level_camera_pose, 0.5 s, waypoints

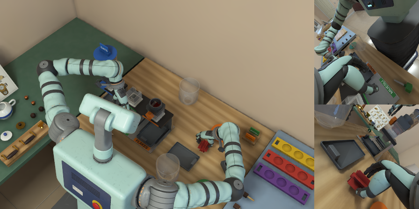R 222 1441 829, 0 100 0, -87 0 49, 42, tips 13 12 104, 18 67 105, 3 67 106. L -185 1260 917, -26 96 4, -70 -22 68, 47, tips 13 -9 105, 18 -69 105, 4 -69 105. Base. Camera 1478, -1 80 60, 100 1 0
R556860457500600500413500549042t500500500i500500500m500500500 L454815479474596504430478568047t500500500i500500500m500500500 B500500500

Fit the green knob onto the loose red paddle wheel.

R556860457500600500413500549029t500506500i500492500m500491500 Lt499500500
